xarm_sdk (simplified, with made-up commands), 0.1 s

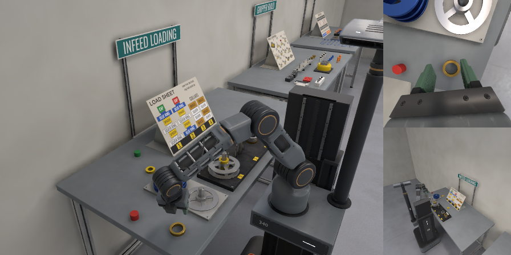R 413 -285 92, -38 -15 -91, -38 93 1, 54. Base. Camera 1013 201 824, -72 -50 -48, -57 82 -1
arm.set_servo_cartesian([413.4, -285.2, 92.5, 179.4, -24.2, -157.7])
arm.set_gripper_position(489)
base.move(0.0, 0.0, 0.0)

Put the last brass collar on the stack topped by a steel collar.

arm.set_servo_cartesian([420.9, -279.0, 63.6, 179.7, -22.4, -159.3])
arm.set_gripper_position(661)
base.move(0.2, 0.0, 0.0)
